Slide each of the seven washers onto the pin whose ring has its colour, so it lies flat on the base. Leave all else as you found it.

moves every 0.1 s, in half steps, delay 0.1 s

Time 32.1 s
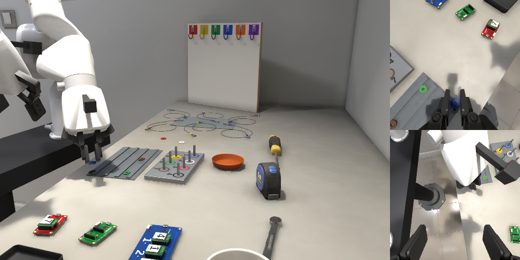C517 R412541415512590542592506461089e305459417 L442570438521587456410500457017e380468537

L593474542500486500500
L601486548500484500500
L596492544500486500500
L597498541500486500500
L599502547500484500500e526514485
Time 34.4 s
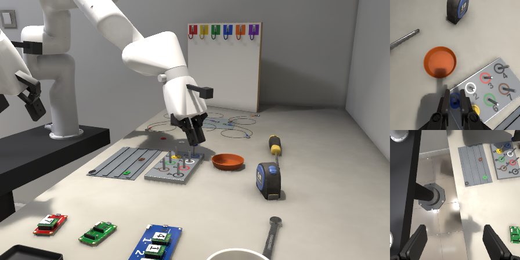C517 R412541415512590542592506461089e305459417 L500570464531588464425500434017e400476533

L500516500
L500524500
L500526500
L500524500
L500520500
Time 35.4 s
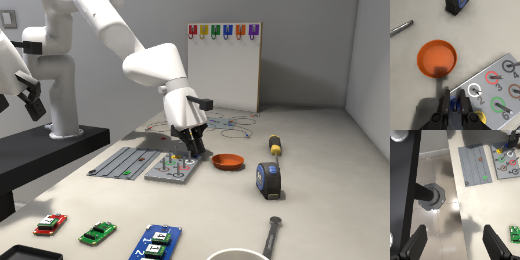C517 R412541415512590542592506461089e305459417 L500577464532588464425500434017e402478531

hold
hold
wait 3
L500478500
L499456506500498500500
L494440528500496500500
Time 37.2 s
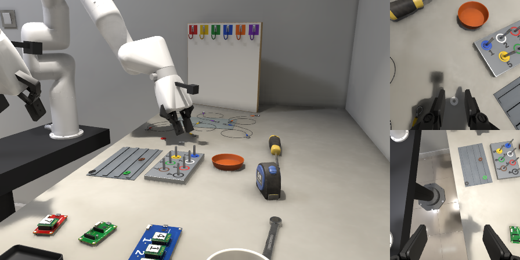C517 R412541415512590542592506461089e305459417 L491574501534588467431500428034e394465551

R500500500 L501514504
hold
hold
hold
hold
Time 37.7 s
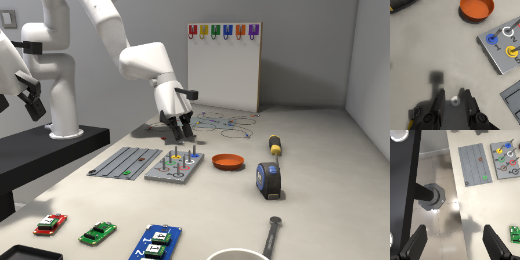C517 R412541415512590542592506461089e305459417 L490578501534588468431500427034e395466549

hold
L501504497500500500489
L499510496
L499512496
L500510500
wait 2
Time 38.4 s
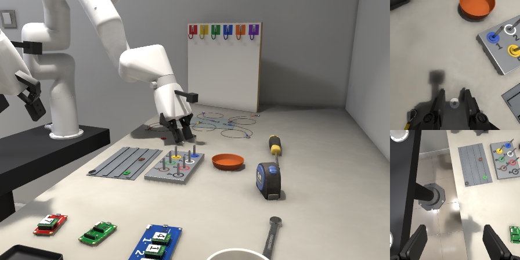C517 R412541415512590542592506461089e305459417 L490580501534588468431500427034e396467548

hold
L500500500500500500493
hold
hold
L500498500
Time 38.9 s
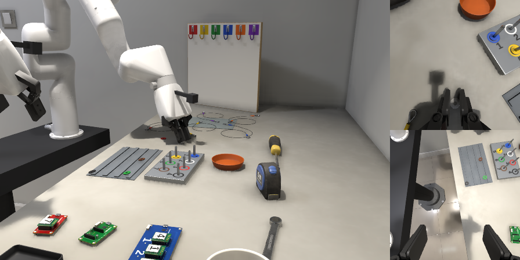C517 R412541415512590542592506461089e305459417 L490580501534588467431500427016e396467548

L500496500
L500490500
L500488500
L500490500
hold
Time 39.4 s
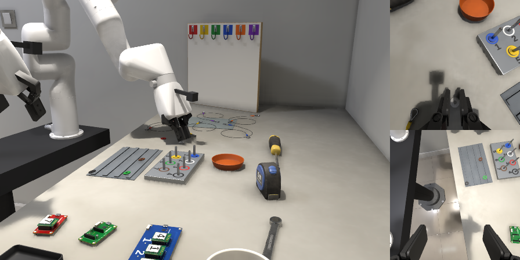C517 R412541415512590542592506461089e305459417 L490578501534588467431500427016e395466549

hold
hold
L500498500500488500518
L500498500499478498500
L500500500500472500500
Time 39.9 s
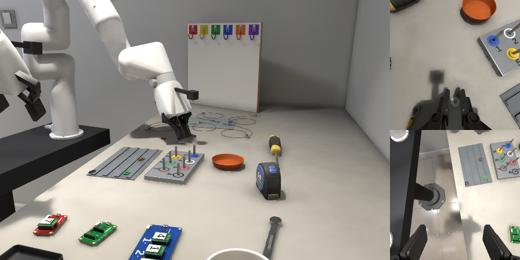C517 R412541415512590542592506461089e305459417 L490578501535588469435499424023e395466549

L502502503502474499500
L501498502502484499500
L499500498500494500500
hold
L500500500
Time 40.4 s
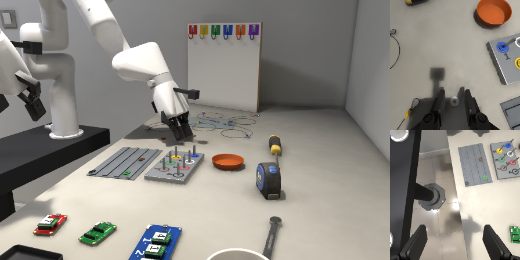C517 R412541415512590542592506461089e305459417 L490578501540588475447500415034e392466546

hold
hold
hold
L500506500500500500489
L500512500
L500514500
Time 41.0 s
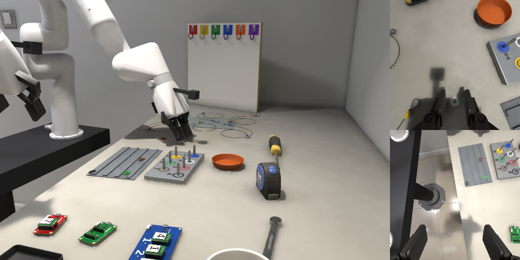C517 R412541415512590542592506461089e305459417 L490578501540588475447500415027e393466546

L500510500
hold
L500502500
hold
L500500500500500500493
hold
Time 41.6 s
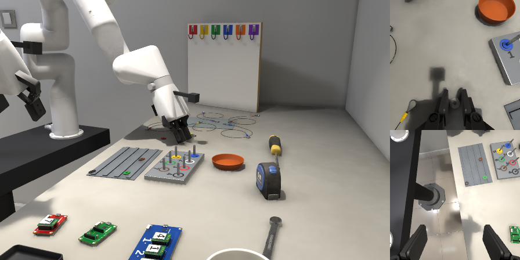C517 R412541415512590542592506461089e305459417 L490580501540588475447500415023e394467545

hold
L500500500
hold
L500496500
L500492500
L500488500
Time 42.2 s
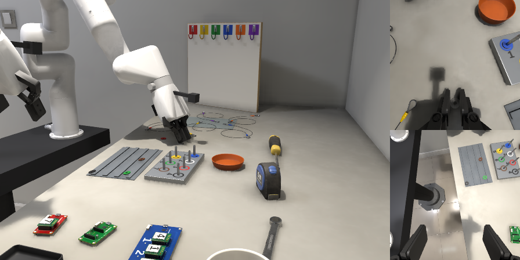C517 R412541415512590542592506461089e305459417 L490580501540588475447500415017e394467545

L500490500
hold
hold
hold
L503486483
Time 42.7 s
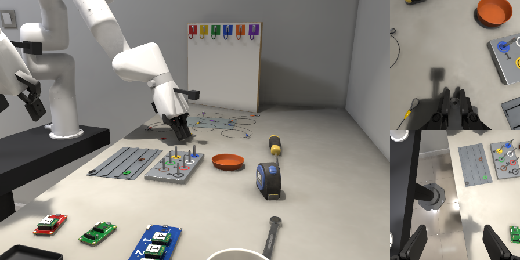C517 R412541415512590542592506461089e305459417 L490578501540588475447500415017e393466546

L506470465
L508456437500504500500
L510456424500504500500
L515458406500504500500
L513468400500504500500
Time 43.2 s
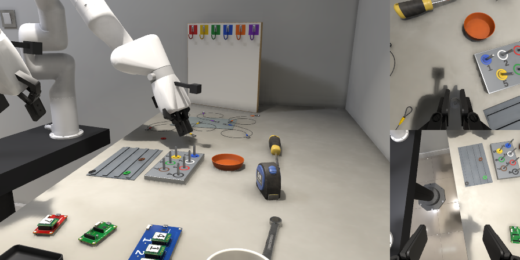C517 R412541415512590542592506461089e305459417 L492571490539588474445500416017e390467543

L514480395500506500500
L514490395500506500500e506538441
L515498396500506500500
L512504406
L510514431
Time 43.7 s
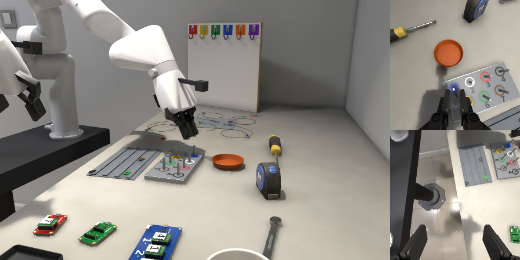C517 R412541415512590541592506461089e305459417 L495566464538588473442500419017e391475530

L506520458
L505516482
L503504493499502498500
hold
hold
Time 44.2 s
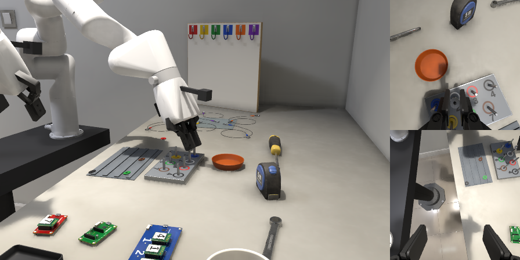C517 R412541415512590542592506461089e305459417 L497569453538588472441500419017e393481523

hold
hold
L498502501
L500504500
L500504500
L500506500
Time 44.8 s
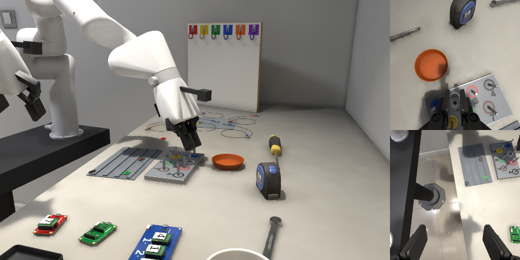C517 R412541415512590542592506461089e305459417 L497569454538588472441500419017e393481523

L500508500
L500516500
L500520500
L500524500500500500497
L500526500500500500496
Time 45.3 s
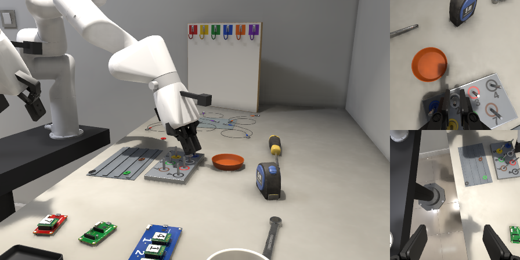C517 R412541415512590542592506461089e305459417 L497573453538588472441500420016e394482523

L501522502
L500516500500500500503
L499508498
L500504500500500500522
hold
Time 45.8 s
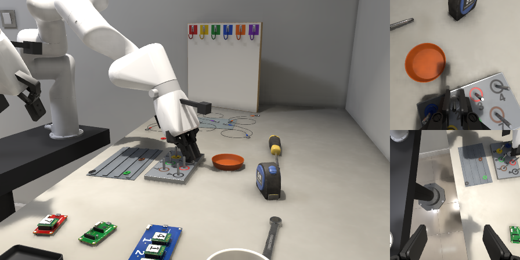C517 R412541415512590542592506461089e305459417 L496577453538588472441500420018e395483521

hold
hold
L500500500
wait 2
L500478500
L498456504
L491438526
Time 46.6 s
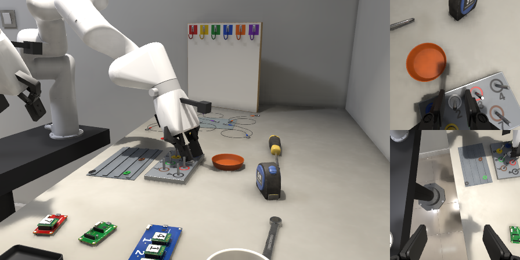C517 R412541415512590542592506461089e305459417 L496575454538588472441500420035e395483522

L477448556
L470468585
L467486594
L459504601
L462500602
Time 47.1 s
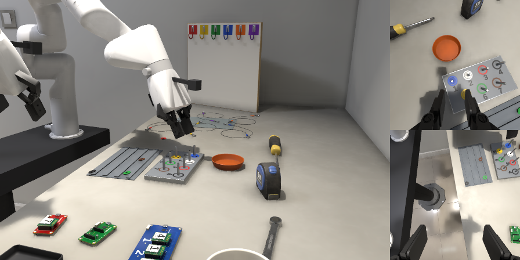C517 R412541415512590542592506461089e305459417 L490566471538588472441500420035e389471534

L462500602
L463504604
L462508602
L464518601
L464536591
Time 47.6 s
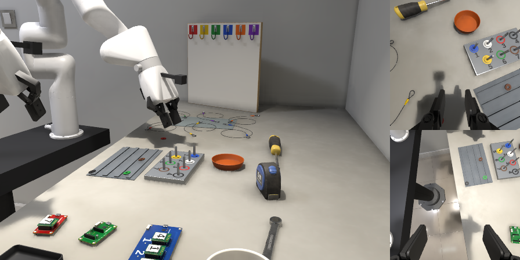C517 R412541415512590542592506461089e305459417 L480566498538588472441500419035e385461556

L471546572
L482544545
L494536523e497506452
L499530506
L497520499
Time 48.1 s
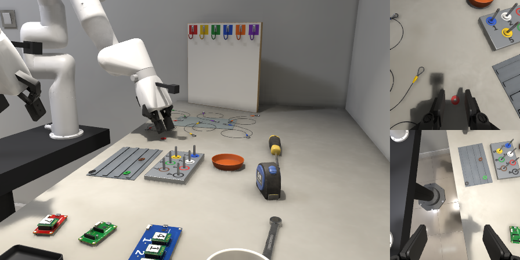C517 R412541415512590542592506461089e305459417 L475576511537588472440499420035e385460562

hold
hold
L502502499
hold
hold
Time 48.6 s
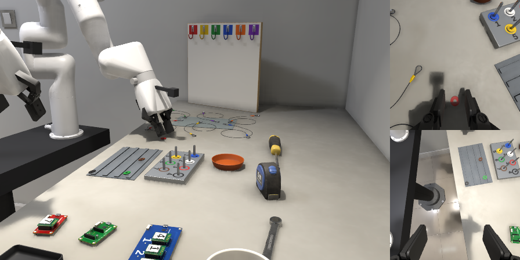C517 R412541415512590542592506461089e305459417 L475578511538588472441500419035e385461557

hold
L500506500500500500489
L500510500
L499512498
L502510499
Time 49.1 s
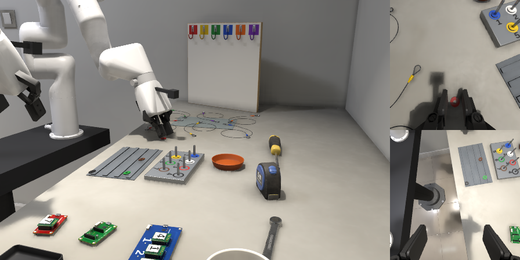C517 R412541415512590542592506461089e305459417 L475579511538588472441500419024e385462556

hold
L500502500
hold
L497500499500500500492
L500500500
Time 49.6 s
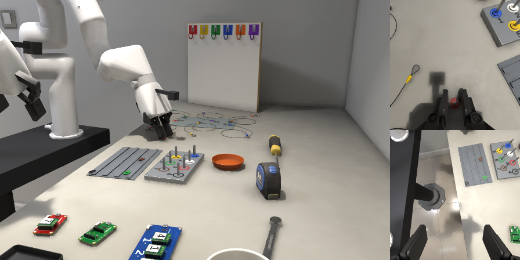C517 R412541415512590542592506461089e305459417 L475580511538588472441500419024e386462554

hold
hold
L500498500
L500496500
L500492500
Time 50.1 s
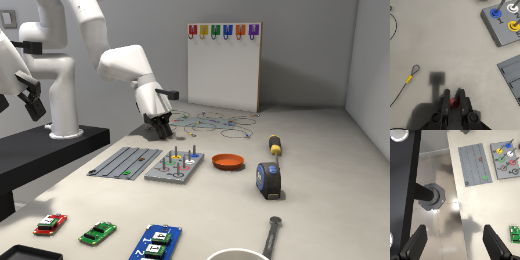C517 R412541415512590542592506461089e305459417 L475580511538588472441500419017e386462554

L500488500
L501488502
hold
L500498500
hold
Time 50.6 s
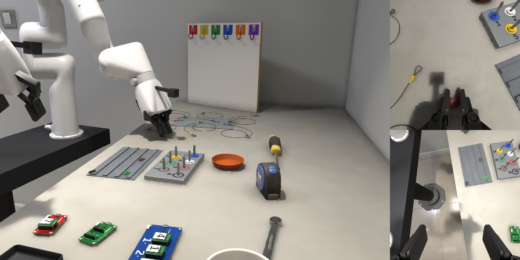C517 R412541415512590542592506461089e305459417 L475578511538588472441500419017e385461557

hold
L503490483
L511478462
L517464436
L520458422500502500500
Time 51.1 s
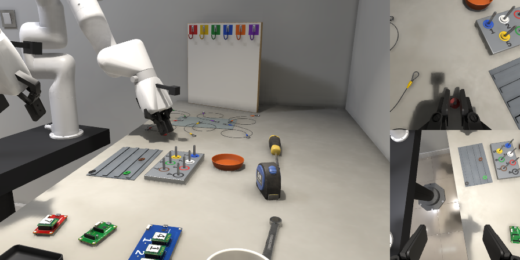C517 R412541415512590542592506461089e305459417 L477575506538588472441500419017e384461556

L524456410
L527462403500504500500
L526474399e492526426
L528482397500504500500
L527492393
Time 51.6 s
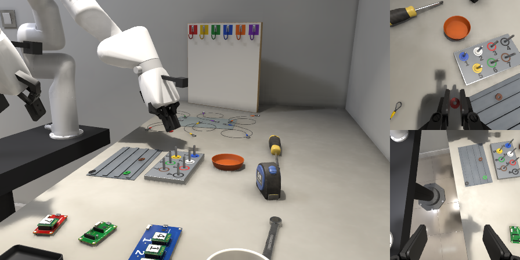C517 R412541415512590541592506461089e305459417 L483566483537588472439500420017e382465544

L528496395
L528500397500502500500
L527500396
L528502402499502498500
L526506409
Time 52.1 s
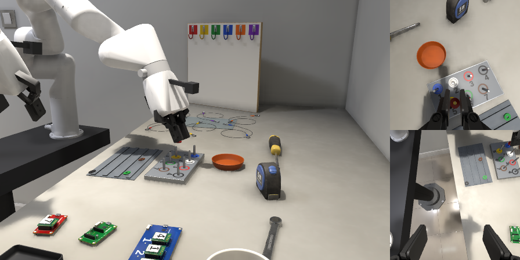C517 R412541415512590541592506461089e305459417 L490566456536589471438500422017e385476526

L520514432497502499500
L512522461
L508516487
hold
hold
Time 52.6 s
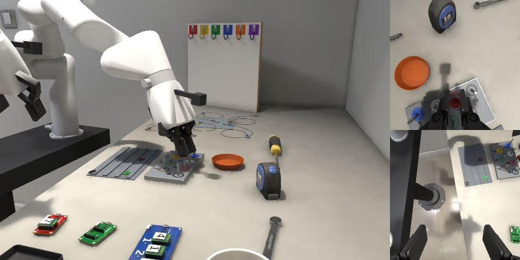C517 R412541415512590541592506461089e305459417 L493569443536588470437500423017e390486517

hold
hold
L500500500
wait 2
L500502500
L500504500
L500506500
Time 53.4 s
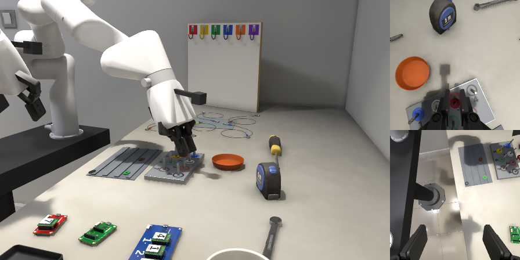C517 R412541415512590542592506461089e305459417 L493569443536588470437500423017e390486517

L500506500e496506493
L500508500
L499512498
L500518500
L500524500
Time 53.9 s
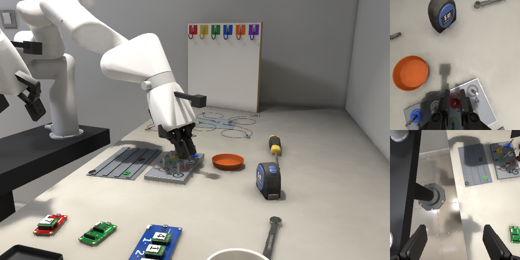C517 R412541415512590542592506461089e305459417 L493571443536588470437500423017e390487516

L500526500
L500524500
L500518500
hold
L501502502502500499519
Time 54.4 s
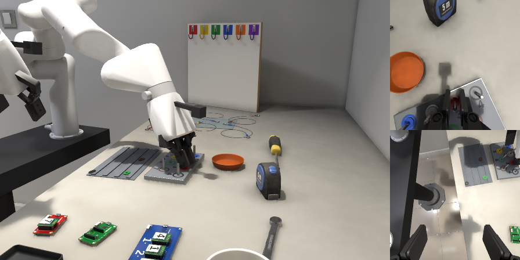C517 R412541415512590542592506461089e305459417 L493577443536588470437500423016e391489515

hold
hold
hold
hold
hold
L500478500
